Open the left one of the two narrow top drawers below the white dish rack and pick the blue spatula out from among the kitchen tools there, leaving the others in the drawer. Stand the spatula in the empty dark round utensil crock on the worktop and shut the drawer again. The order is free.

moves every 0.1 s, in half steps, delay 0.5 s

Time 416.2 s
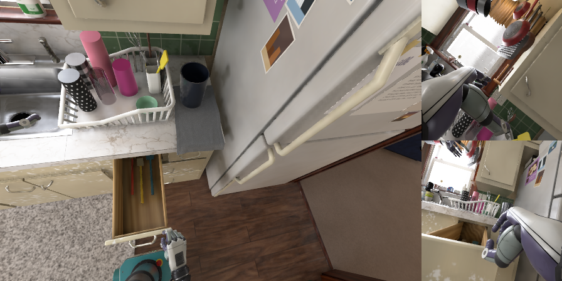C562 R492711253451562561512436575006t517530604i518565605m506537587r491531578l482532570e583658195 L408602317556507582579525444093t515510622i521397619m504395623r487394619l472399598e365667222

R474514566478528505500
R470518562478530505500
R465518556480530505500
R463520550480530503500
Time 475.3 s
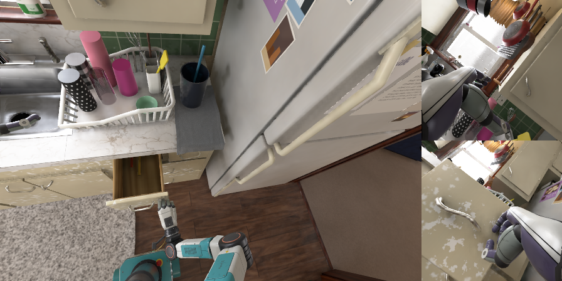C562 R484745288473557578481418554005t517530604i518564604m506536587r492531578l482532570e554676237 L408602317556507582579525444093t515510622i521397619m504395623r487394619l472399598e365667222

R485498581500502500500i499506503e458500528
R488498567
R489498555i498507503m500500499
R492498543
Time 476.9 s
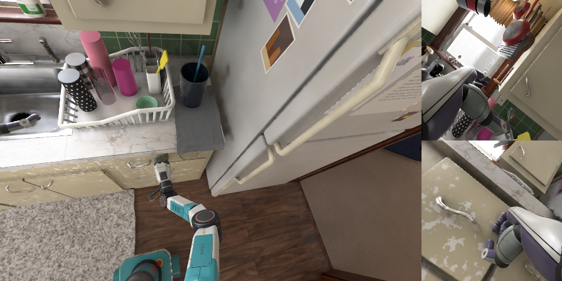C562 R475745337475557578483418554006t517530604i518565605m506537586r492531578l482532570e530676254 L408602317556507582579525444093t515510622i521397619m504395623r487394619l472399598e365667222

R498498508
R498498508
hold
R502492496
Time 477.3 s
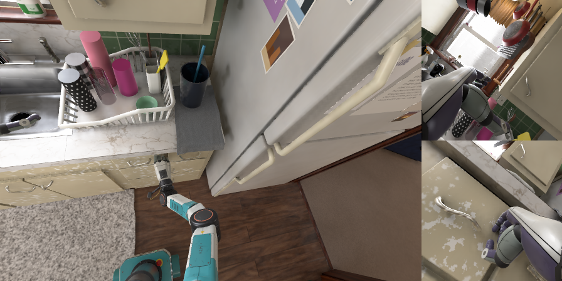C562 R474745339475557578482418554006t517530604i518566605m506537586r492531578l482532570e529676255 L408602317556507582579525444093t515510622i521397619m504395623r487394619l472399598e365667222

R507488478i498507503e536490500
R516484457e554488495
R519482439t500497500i499501499e565488484
R522476427t500494501i500501498e569488478
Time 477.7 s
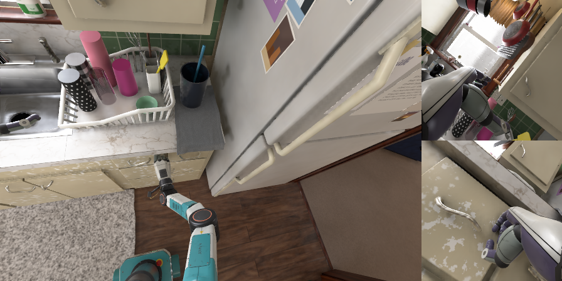C562 R474745339475557578483418554006t517530604i518565604m506537586r492531578l482532570e528676255 L408602317556507582579525444093t515510622i521397619m504395623r487394619l472399598e365667222

R524474423500500500500t500491502i500504498e567486476
R522476427t499491502i499507499e557486477
R518478435
R515482447
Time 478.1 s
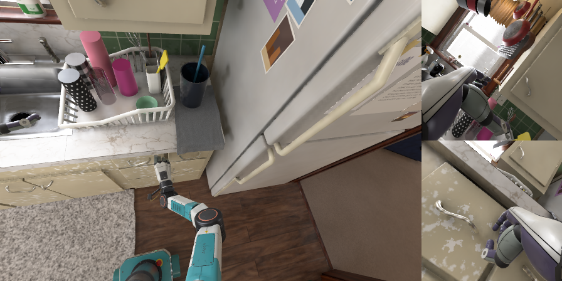C562 R475742335475557578483418554009t517530604i517571607m506537586r492531578l482532570e535674254 L408602317556507582579525444093t515510622i521397619m504395623r487394619l472399598e365667222

R510488461i500501500
R505494480
hold
hold
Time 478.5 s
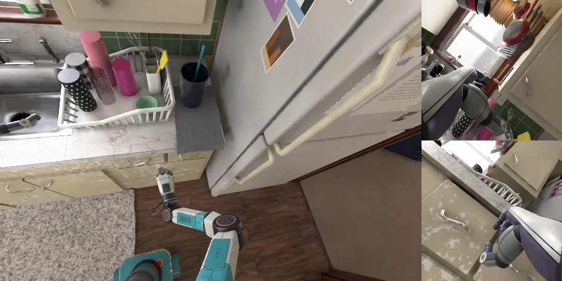C562 R480737319476558578483418555019t517522605i517575605m506537586r492531578l482532570e549671249 L408602317557507582579525444093t515510622i521397619m504395623r487394619l472399598e365667222

hold
hold
hold
hold
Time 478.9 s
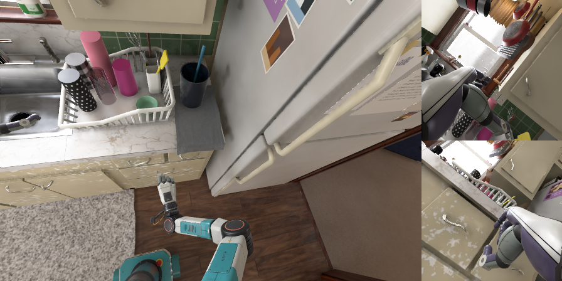C562 R483734310476557578483418555024t516519606i516578605m506537586r492531578l482532570e555670246 L408602317556507582579525444093t515510622i521397619m504395623r487394619l472399598e365667222

hold
hold
hold
hold
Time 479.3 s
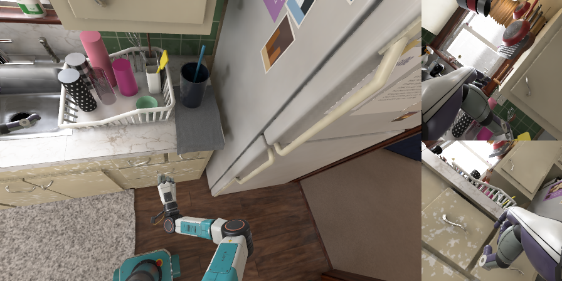C562 R483734310475557578483418555024t516519606i516578605m506537586r492531578l482532570e555670246 L408602317556507582579525444093t515510622i521397619m504395623r487394619l472399598e365667222

hold
hold
hold
hold
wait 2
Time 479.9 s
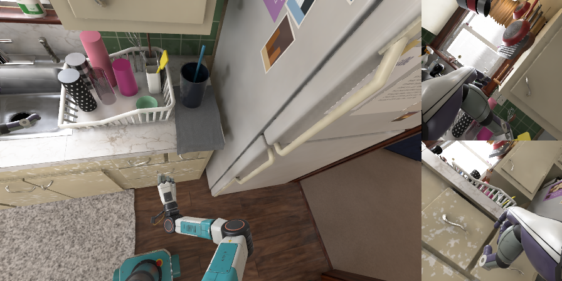C562 R483734310475557578483418555024t516519606i516578605m506537586r492531578l482532570e555670246 L408602317556507582579525444093t515510622i521397619m504395623r487394619l472399598e365667222

hold
hold
hold
hold
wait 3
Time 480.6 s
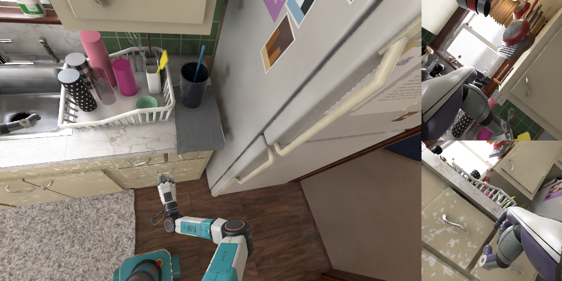C562 R483734310475557578483418555024t516519606i516578605m506537586r492531578l482532570e555670246 L408602317556507582579525444093t515510622i521397619m504395623r487394619l472399598e365667222

hold
hold
hold
hold
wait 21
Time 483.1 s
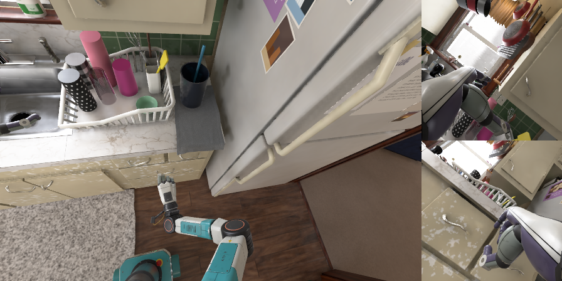C562 R483734310475557578483418555024t516519606i516578605m506537586r492531578l482532570e555670246 L408602317556507582579525444093t515510622i521397619m504395623r487394619l472399598e365667222

hold
hold
hold
hold
